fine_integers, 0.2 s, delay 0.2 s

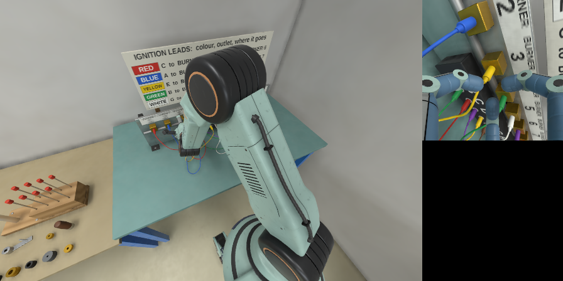R 596 114 1006, 91 -9 -40, 20 -75 63, 26, tips 0 -21 133, 18 10 132, -18 10 132. Base. Camera 41 181 1547, 57 -24 -78, -38 -92 0
59560,11424,100624,21815,7366,13764,2578,0,-2109,13287,1798,1016,13219,-1822,1029,13244,0,0,0

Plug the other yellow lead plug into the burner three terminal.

57110,12482,102841,21810,7796,13868,2634,0,-2102,13292,1818,1053,13191,-1838,1028,13237,-6,-4,0
